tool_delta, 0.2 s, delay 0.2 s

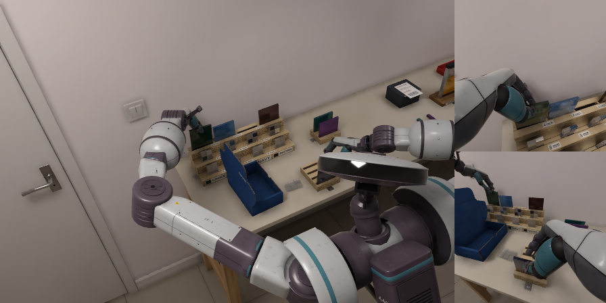R 281 1235 1225, -50 85 -16, -41 -8 91, 16, tips 21 40 153, 29 76 155, 6 76 154. L -245 1142 1407, 40 89 23, 41 5 -91, 2, tips 23 -48 153, 30 -71 154, 6 -71 154. Base. Camera 1361, -7 67 74, 99 11 0

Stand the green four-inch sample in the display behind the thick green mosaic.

R500500500500500500501t500500500m500500500 L497498508499499499498t503479492i499514494m500507497 B500500500
